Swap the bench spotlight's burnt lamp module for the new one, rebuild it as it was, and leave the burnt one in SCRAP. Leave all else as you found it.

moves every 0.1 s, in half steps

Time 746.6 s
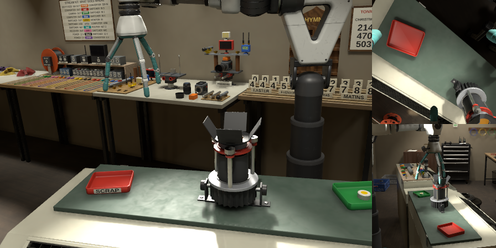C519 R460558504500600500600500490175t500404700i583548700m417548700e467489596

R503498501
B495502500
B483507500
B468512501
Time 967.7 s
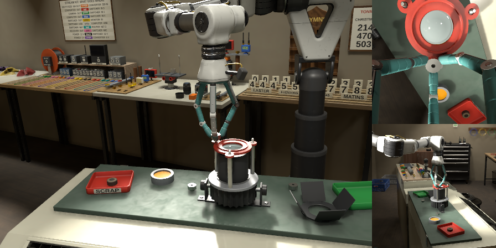C519 R515586470500600500404500473019t500484699i514507699m486507698e480514554

R506498503500644500500e499502503
R505498502500644500500
R505498502500616500500
R505498502500572500500
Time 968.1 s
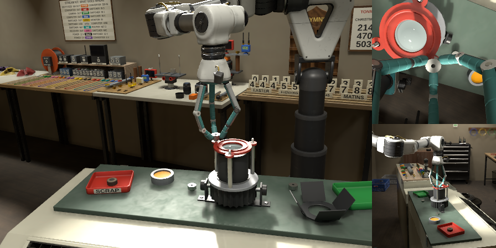C519 R515586470500600500413500550019t500484699i514507699m486507698e480514554

Rt500513496m510488495
hold
hold
hold
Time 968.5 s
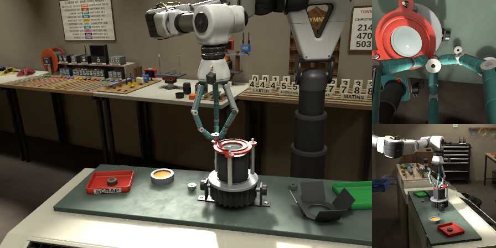C519 R515586470500600501421500561019t500484699i514507699m486507698e480515554

Rt500509497i491493496m507491496
R505498502500488500500t500502499i497498499m502497499
R505498502500450500500t500499500i501500500m499500500
R505498502500406500500t500499500i501500500m499501500
R505496502499372498500t500498500i502500500m498501500e497494504
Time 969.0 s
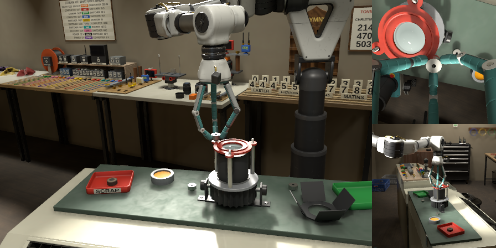C519 R515586470500600501410500543022t500482699i516509699m485507698e480515554

R504496503499358498500t500497500i501500500m498501500
R501496502499354498500i502501500m498501500
R501498502498352501500
R503498501498352501500e498492501
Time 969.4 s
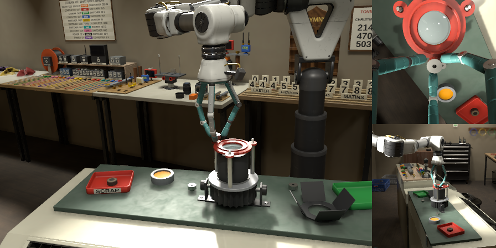C519 R516586470500600500407500464027t500479699i518509699m482509698e480514554

R504498503500352500500t500499500i502501500m499502500
R504496503500352500500t500498501i502502500m498502501
R502496504500352500500m498502501
R501496502500352500500
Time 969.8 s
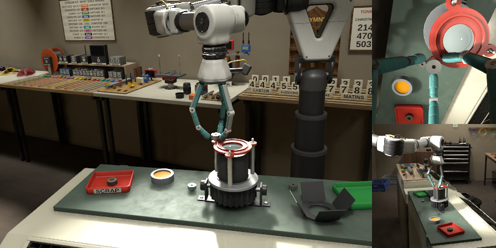C519 R516586470500600500465500406032t500477699i520511699m481511699e480513554

R501496502500352500500
R503496501500352500500e498492501
R504498503500352500500
R504498503500352500500
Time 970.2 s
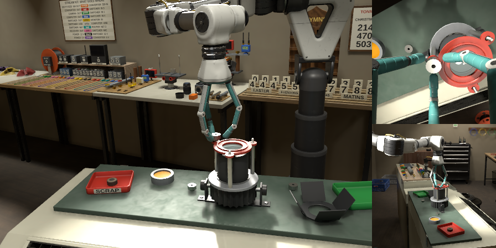C519 R516586470500600500546500411033t500477700i520511699m480511699e480512554

R502496504498352501500
R501496502498352501500
R501496502498352501500e497492504
R503496501500352500500
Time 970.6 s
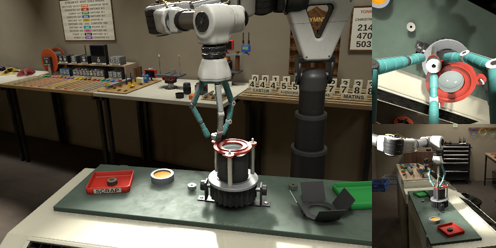C519 R516586470500600500597500475033t500477700i520511699m480511699e480512555

R503496501500352500500
R504498503500352500500
R504498503500352500500
R502498504500352500500
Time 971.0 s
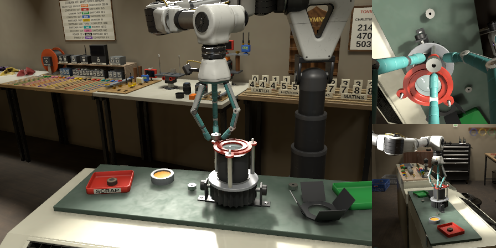C519 R516586470500600500583500555033t500477700i520511699m480511699e480511554

R503496501498352501500e498490501
R503496501498352501500
R503496501498360501500
R502496504500398500500
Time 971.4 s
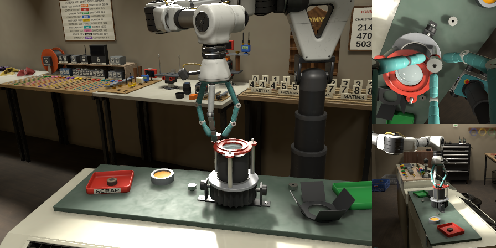C519 R516586470500600500516500599033t500477700i520511699m480511699e479510554

hold
hold
hold
hold
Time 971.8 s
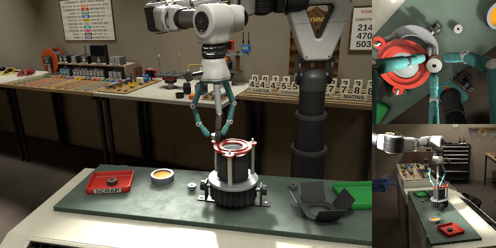C519 R516586470500600500491500600033t500477700i520511699m480511699e479510554

R504498503
hold
hold
hold
R504500503
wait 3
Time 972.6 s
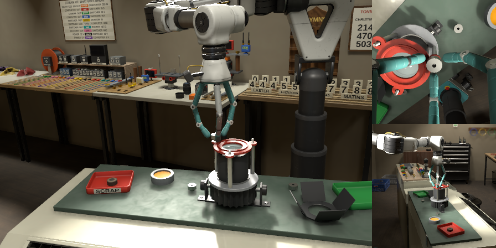C519 R516586470500600500491500600033t500477700i520511699m480511699e479510554

hold
Rt500505500i496498500m504498500
hold
R501496502500506500500t500505500i496498500m504498500
R501496502500518500500t500505500i496498500m504498500
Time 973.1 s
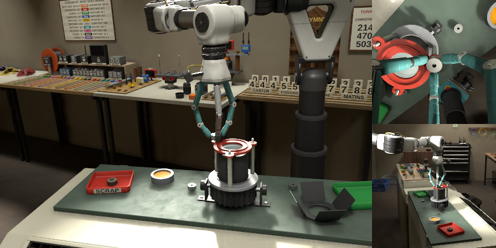C519 R516586470500600500493500600023t500483700i516509699m484509699e479510554

R501496502500556500500i496498500m504498500
R504498503500596500500t500501500i499500500m501499500
R504498503500628500500t500506497i493496497m507495497
R504498503501642502500t500511495i486493494m513491494
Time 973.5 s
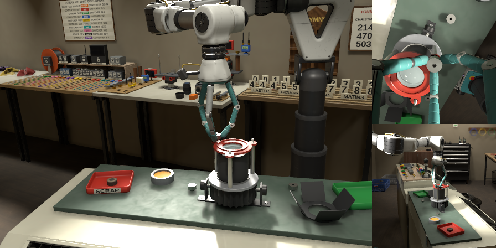C519 R516586470501600500544500590020t500484699i515508699m487507699e479511555

R502498504501646502500t500515494i482491493m516491493e499500503
R502496504501646502500m515492494
R502496504500646500500t500514496
R503496505500648500500
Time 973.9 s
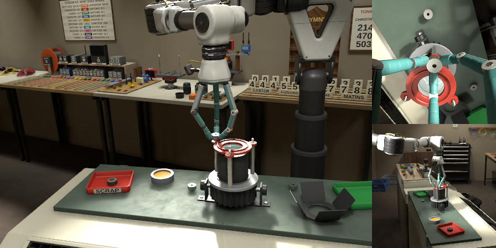C519 R515586470500600500596500528018t500485699i514508699m487507698e480511554

R505496504500648500500i484490494
R505496504500648500500
R505496504500646500500e500500500
R505496504500646500500
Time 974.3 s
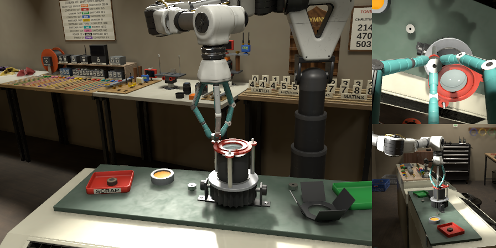C519 R515586470500600500585500448018t500485699i514508699m487507699e480512555

R506496503500646500500
R506496503500648500500
R506496503500648500500
R505496502500648500500e500500500
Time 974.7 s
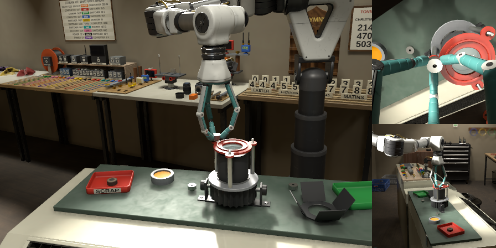C519 R515586470500600500519500402018t500485699i514508699m487507699e480513555

R505496502500646500500
R507496501500646500500
R505496502500646500500
R505496502500648500500
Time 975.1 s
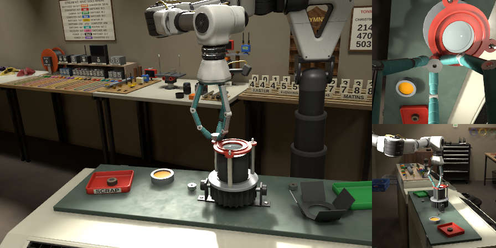C519 R515586470500600501440500420018t500485699i514508699m487507699e480513554

R504496500498648501500t500513496i484489493m516493494
R504496500498648501500e499502503
R504496500498646501500
R504496500500646500500
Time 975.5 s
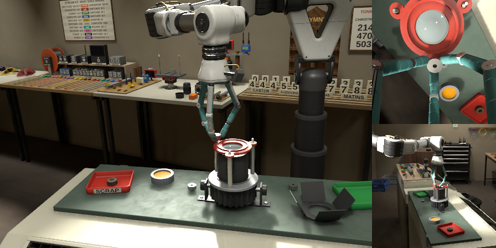C519 R516586470500600500400500490018t500485699i515508699m487508699e480514554

R504496500500646500500
R503496501500640500500e499502503
R503496501498602501500
hold
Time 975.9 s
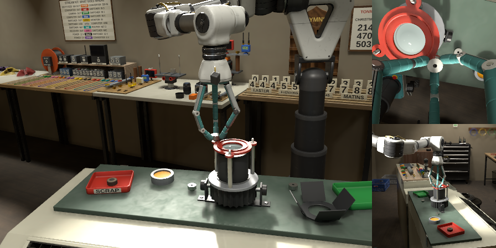C519 R516586470500600500418500557018t500485699i515508699m488508699e480515554

hold
R501496502500506500500
hold
Rt500512496i482490493m514491494
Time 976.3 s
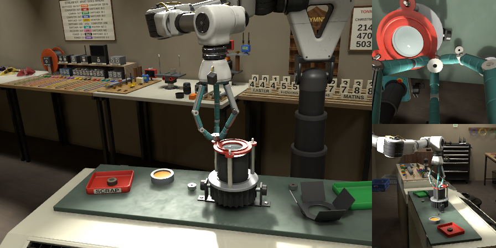C519 R516586470500600500421500562018t500485699i515508699m488508699e480515555

Rt500506498i491495497m507495497
R501496502500496500500t500501500i500500501m501500500
R501496502500472500500t500499500i501500500m500501500
R503496501500428500500t500499500i502501500m499501500
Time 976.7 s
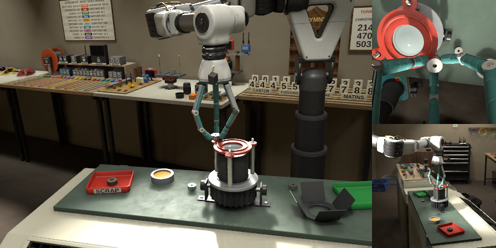C519 R516586470500600500417500555022t500483699i516509700m486508699e480514555

R503496501500388500500t500498499i502501499m499502499
R503498501500362500500t500498500i503501500m499502500
R503498501500354500500t500496500i503501500m498502500e497492504
R504498503500352500500i501500500
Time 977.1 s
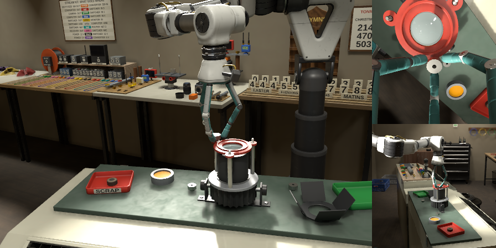C519 R516586470500600500401500484028t500480699i519510699m484510699e480514554

R502496504500352500500t500497500i501501500m498501500
R502498504500352500500m498501500
R502496504500352500500
R504498503500352500500t500499500m498500500
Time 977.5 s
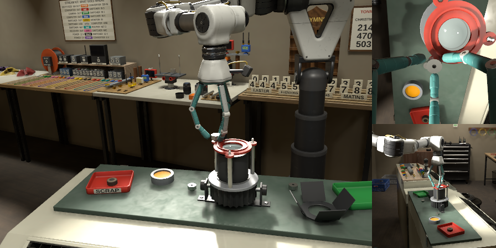C519 R516586470500600500446500416032t500478699i520511699m481512699e480513554

R504496503500352500500e498492501
R503498501500352500500
R503496501500352500500
R504498503500352500500
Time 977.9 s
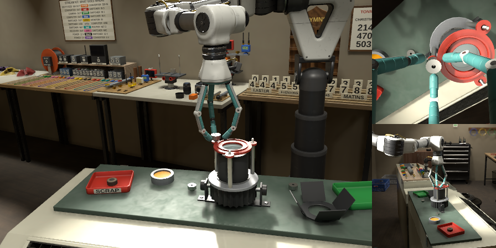C519 R516586470500600500516500401033t500477699i520511699m480511699e480513554

R504496503500352500500
R502498504500352500500e497492504
R501498502500352500500
R501498502500352500500
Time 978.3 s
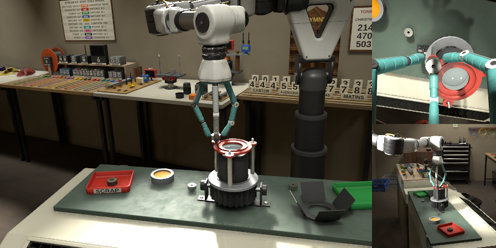C519 R516586470500600500589500455033t500477699i520511699m480511699e480512554

R503496501500354500500
R504496503500354500500
R504496503500352500500
R504498503500352500500e497492504
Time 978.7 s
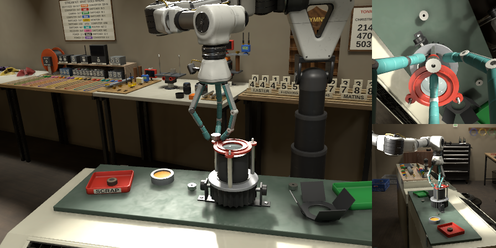C519 R516586470500600500593500536033t500477699i520511699m480511699e480512554

R503498501498352501500
R501498502498352501500
R501496502500352500500
R502496504500352500500
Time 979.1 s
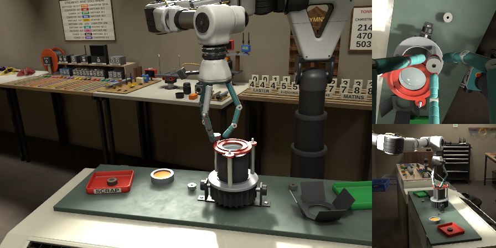C519 R516586470500600500535500594033t500477699i520511699m480511699e480511554

R503496501500378500500
R504498503500422500500
hold
R502498504500488500500
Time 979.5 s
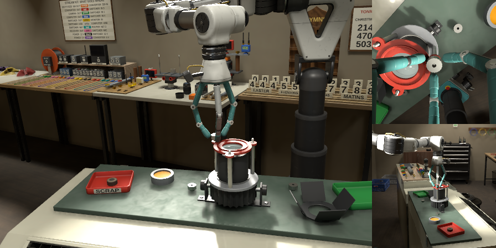C519 R516586470500600500493500600033t500477699i520511699m480511699e480511554

hold
hold
R503496501
hold
hold
R503496501
hold
R503496501
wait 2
Rt500504500i496498500m504498500
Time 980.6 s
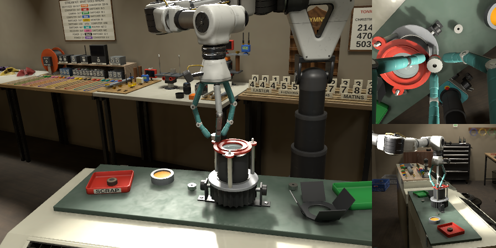C519 R516586470500600500491500600033t500477699i520511699m480511699e480511554

R501496502500502500500t500509500m508496500
R501496502500506500500t500504500i496498500m503498500
R501496502500518500500t500504500i496498500m503498500
R504498503498556501500t500499500i496498500m499500500e497494504
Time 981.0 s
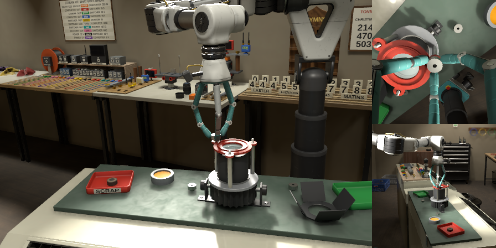C519 R516586470500600500493500600023t500483699i516509699m485509699e480511554

R504498503498596501500t500501499i498499499m502499499
R504498503500628500500t500506498i492496497m509495497
R504498503500642500500t500509497i487494495m512493496
R504498503500646500500t500507498i489496496m509494497
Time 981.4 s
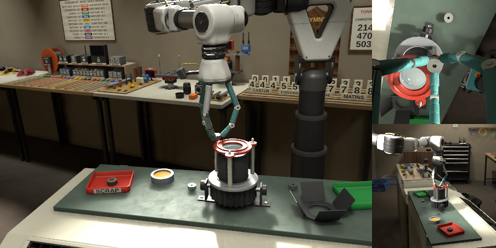C519 R515586470500600500553500585020t500485698i516506699m487509699e480511554

R504496503500646500500t500507498i487496496m510493496
R504496503500646500500
R505496502500648500500t500508498e500500500
R504496500500648500500i487497496m511493496
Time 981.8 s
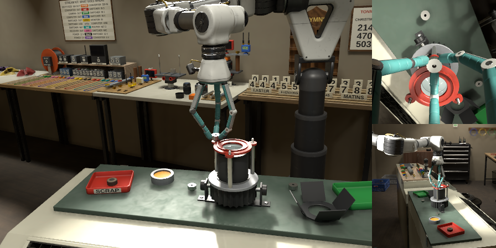C519 R515586470500600500598500518019t500485698i515506699m487509699e480512554

R504496500500648500500
R504496500500646500500t500510497i485496495m512492495
R504496500500646500500t500511496i483495494m514491494
R504496500500648500500t500512496i482494494m515490494e499500503
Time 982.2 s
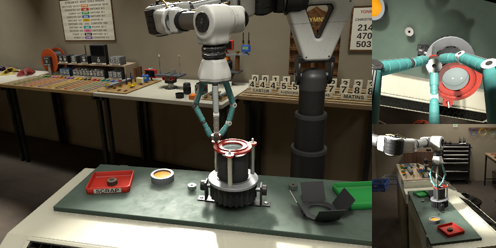C519 R515586470500600500580500439019t500485698i515506699m487508699e480512554

R504496500500648500500
R504496500500648500500i483495494
R504496500500648500500
R503496501500648500500
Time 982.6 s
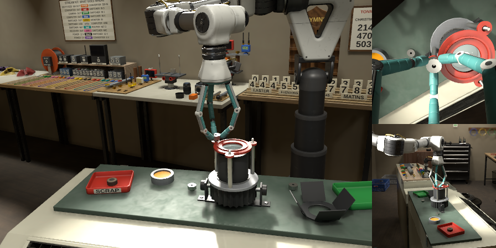C519 R516586470500600501508501400018t500485698i514506699m486508699e480513554

R503496501498648501500
R503496501498646501500e499502503
R503496501498646501500
R503496501500646500500t500510497i486496496m514492495
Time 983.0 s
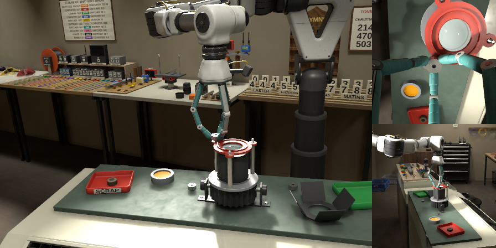C519 R516586470500600500432500427018t500485698i514506699m486508699e480513554

R503496501500648500500t500508498i489498497m511494496
R503496501500648500500e499500503
R503498501500648500500t500507498
R501498502500648500500m512493496
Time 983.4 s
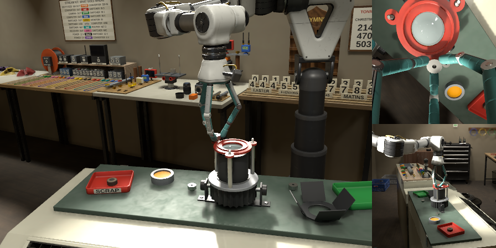C519 R516586470500600500400500501019t500485698i514507699m486509699e480514554

R501498502500640500500
R501496502500600500500
R504496503498556501500
hold
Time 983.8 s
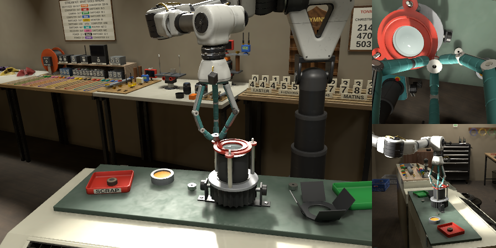C519 R516586470501600500418500558019t500485698i514507699m486509699e480515554

hold
hold
hold
R501496502500498500500t500503499i494498498m506496498
R501496502500488500500t500499500i500500501m500500501
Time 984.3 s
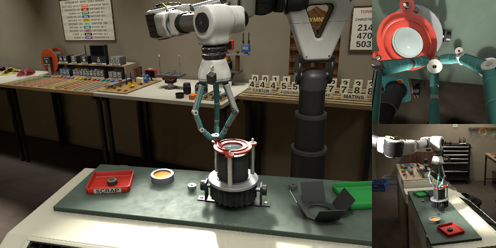C519 R516586470500600500421500562019t500485698i515507699m486509699e480515555

R503496501500450500500i501501500m499501500
R504498503500408500500t500499500i501501500m499501500e499492498
R504498503500374500500t500498500i502501499m499501499
R502498504500360500500t500497500i503501500m498501500
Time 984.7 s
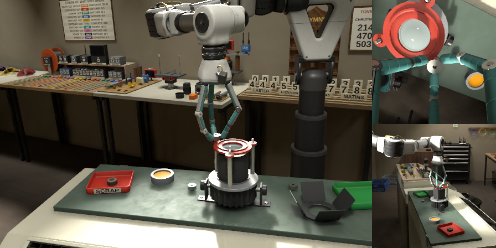C519 R516586470500600500406500535023t500483699i516508699m484510699e480514554

R502498504500354500500t500497500i503502500m497502500
R501498502500352500500m498501500
R503496501500352500500t500498500i502502500
R503496501500352500500t500498501e498492501
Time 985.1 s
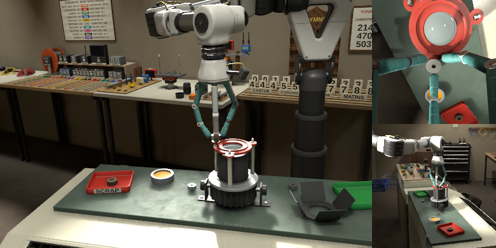C519 R516586470500600500411500455030t500480699i519510699m481511699e480514554

R504496503500352500500t500498501
R504498503498354501500m499500500
R502498504500354500500t500499500
R501498502500354500500
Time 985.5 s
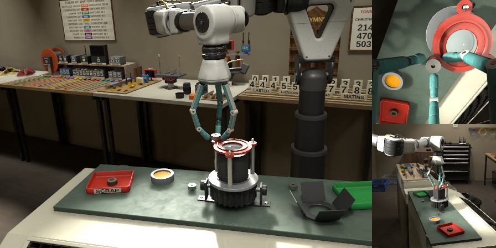C519 R516586470500600500483500401033t500478700i520511699m480511699e480513554

R501496502500352500500
R503496501500352500500e498492501
R504498503500352500500
R504498503498352501500
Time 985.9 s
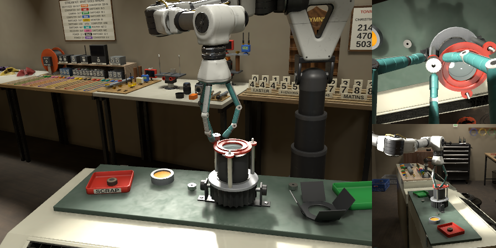C519 R516586470500600500562500422033t500477700i520511699m480511699e480512554

R504498503498352501500
R503496501498354501500
R504496503500354500500e498490501
R503496501500354500500
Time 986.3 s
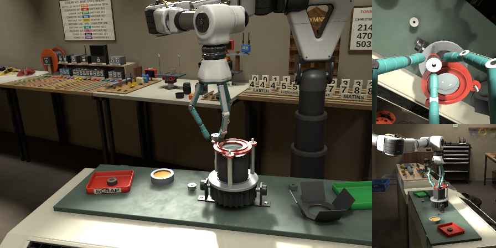C519 R516586470500600500600500493033t500477700i520511699m480511699e480512554

R501498502500352500500
R501498502500352500500
R502498504500352500500
R504496503500352500500
